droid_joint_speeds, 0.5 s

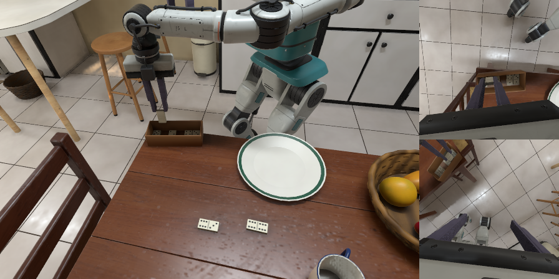R joints 110 41 -85 114 111 -100 76, 375 -148 267, 0 0 -100, 0 -100 0, 128. L joints 85 8 -83 52 82 -92 -78, 590 70 109, 0 0 -100, -85 53 0, 25. Torso joints 318. Camera 760 665 567, -35 -60 -72, -84 54 -4

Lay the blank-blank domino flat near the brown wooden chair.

[0.00, 0.00, 0.00, 0.00, 0.00, 0.00, 0.00, 0.00, 0.05, 0.00, -0.01, 0.00, 0.04, -0.03, 0.04, 0.83, -0.001]
